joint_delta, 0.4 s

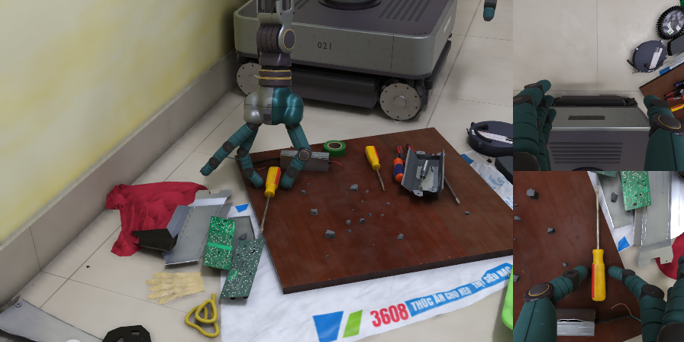R joints 101 116 24 33 -12 -4 59, 25 -767 51, 8 -33 -94, -97 -24 0, 46, tips 0 -39 232, 37 164 206, 0 35 235, -37 164 206. L joints -8 96 0 96 67 -22 33, 449 -46 338, 0 0 -100, 0 -100 0, 202, tips 0 120 232, 37 -117 234, 0 -117 234, -37 -117 234. Torso joints 21. Camera 573 -2116 963, -34 78 -52, 92 38 -3

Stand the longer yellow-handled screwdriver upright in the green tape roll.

R494501488496510497504487t500506500m500492500r500500500
